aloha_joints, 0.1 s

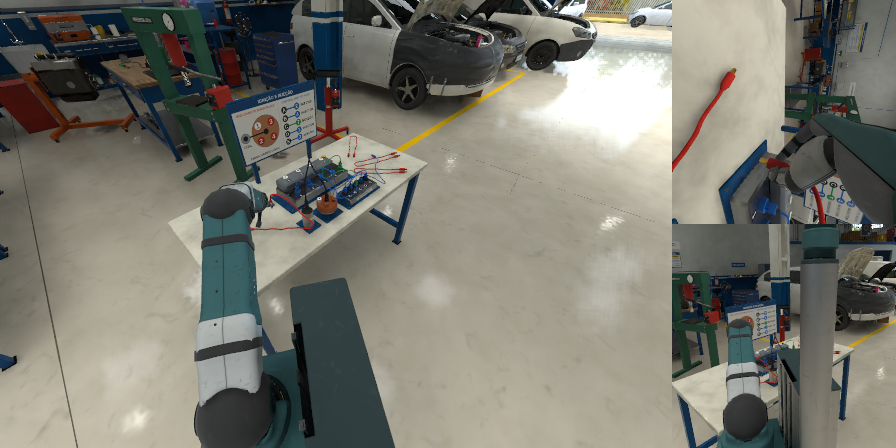R joints 91 59 73 -8 -61, 29 -777 932, -53 -50 -69, 69 -72 -1, 3, tips 16 33 124, 16 58 126, 7 45 62. Torso joints 673. Base. Head -103 45. Camera -81 94 1627, -15 -69 -71, -98 22 0
[1.580, 1.037, 1.268, -0.144, -1.060, 0.04, 0.016, 0.033, 0.124, 0.016, 0.058, 0.126, 0.007, 0.045, 0.062, 0.673, 0.000, 0.000, 0.000, -1.793, 0.788]

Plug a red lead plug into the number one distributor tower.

[1.579, 1.038, 1.266, -0.143, -1.060, 0.00, 0.016, 0.046, 0.120, 0.018, 0.045, 0.121, 0.007, 0.045, 0.062, 0.673, -0.031, 0.000, 0.029, -1.792, 0.788]
